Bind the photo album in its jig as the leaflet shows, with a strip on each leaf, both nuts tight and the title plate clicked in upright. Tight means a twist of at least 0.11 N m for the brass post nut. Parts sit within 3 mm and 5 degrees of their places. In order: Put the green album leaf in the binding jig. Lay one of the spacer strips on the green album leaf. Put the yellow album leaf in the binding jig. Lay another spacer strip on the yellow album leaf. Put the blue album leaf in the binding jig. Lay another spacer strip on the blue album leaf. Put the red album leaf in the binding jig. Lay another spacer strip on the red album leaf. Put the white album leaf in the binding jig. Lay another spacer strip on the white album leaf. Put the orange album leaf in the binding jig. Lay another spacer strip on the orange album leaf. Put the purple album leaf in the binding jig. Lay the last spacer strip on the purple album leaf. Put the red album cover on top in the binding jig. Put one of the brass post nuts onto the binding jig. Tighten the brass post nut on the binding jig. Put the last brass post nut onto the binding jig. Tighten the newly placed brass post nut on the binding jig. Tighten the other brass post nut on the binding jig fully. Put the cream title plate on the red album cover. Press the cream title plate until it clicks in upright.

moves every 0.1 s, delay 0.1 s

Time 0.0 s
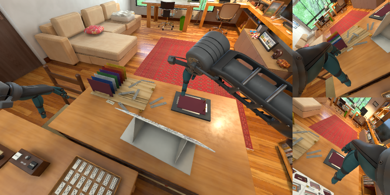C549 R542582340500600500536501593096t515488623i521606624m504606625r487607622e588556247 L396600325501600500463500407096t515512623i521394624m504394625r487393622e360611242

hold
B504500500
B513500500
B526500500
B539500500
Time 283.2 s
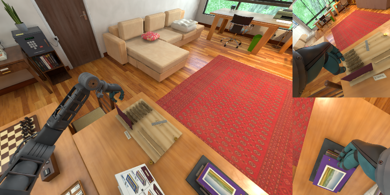C548 R616686243455547576529588462002t515537624i524554626m507554625r490543556e625574156 L457632365502600498425500433020t515470624i524435626m506436625r490459566e391617281

Rt500498500i500504499r500499505
Ri499501499r500499506
R501500498m500502501r500499505
R502500497t500501501m500503502r500499504
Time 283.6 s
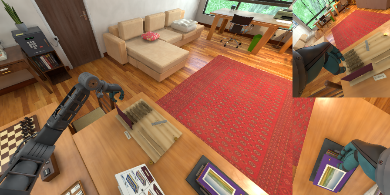C548 R616685243455547576529588462012t515533624i524561625m507559624r490541561e625574156 L457632365502600498425500433020t515470624i524435626m506436625r490459566e391617281

R504501495i500499501
R507500492m500500501r500500501
R509497490499500499500i500499500m500499499r500500501
R510493489497500498500
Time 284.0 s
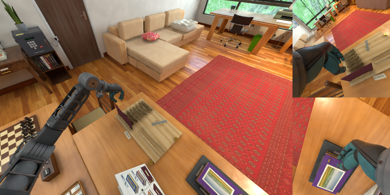C548 R617686241455547576529588462012t515534625i523561626m507562626r490540565e624573155 L457632365502600498425500433020t515470624i524435626m506436625r490459566e391617281

R508485491495500496500
R506477493492500493500
R503472497489500491500
R501473500488500489500
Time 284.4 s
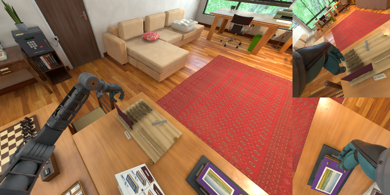C548 R621680237458555572534583456011t515534625i523560625m507561625r490540566e623567152 L457632365502600498425500433020t515470624i524435626m506436625r490459566e391617281

R501478501490500490500
R500485501493500493500
R500492501496500496500
hold
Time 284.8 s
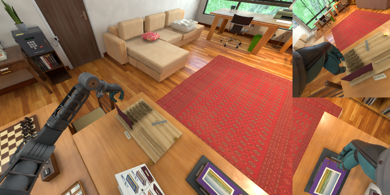C548 R622671237467570563544570445011t515534625i523560625m507561625r490540566e622563151 L457632365502600498425500433020t515470624i524435626m506436625r490459566e391617281

R499500500
hold
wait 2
B500500501
B500500510
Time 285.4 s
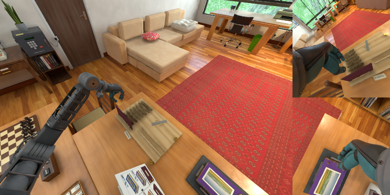C548 R621671237468572562545569444011t515534625i523560625m507561625r490540566e622563151 L457632365502600498425500433020t515470624i524435626m506436625r490459566e391617281

B500500526
B500500544
B500500558
B500500565
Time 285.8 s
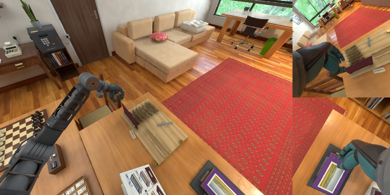C548 R622672238467572561546569444011t515534625i523560625m507561625r490540566e623565149 L455633364502600498426500432020t515470624i524435626m506436625r490459566e393618281

B500499566
B500499560
B500500549
B500501533
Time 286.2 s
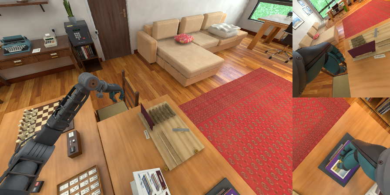C548 R620667239467572561546569444011t515534625i523560625m507561625r490540566e621559151 L453628365502600498426501432020t515470624i524435626m506436625r490459566e391613282

B500500515
hold
hold
hold
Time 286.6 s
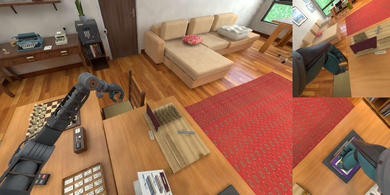C548 R624669235468572562545569444011t515534625i523560625m507561625r490540566e625562150 L460631364502600498425501434020t515470624i524435626m506436625r490459566e394615280

hold
hold
hold
hold
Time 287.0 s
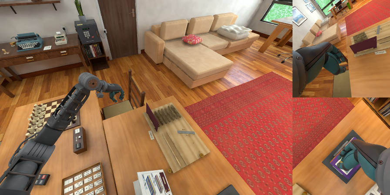C548 R624670236468572562545569444011t515534625i523560625m507561625r490540566e625562150 L459631364502600498425500433020t515470624i524435626m506436625r490459566e394615280

R496500501500498499500t500495500i500505500m500505500
R492500503500496498500
R484501505501493497500
R476502508501489496500
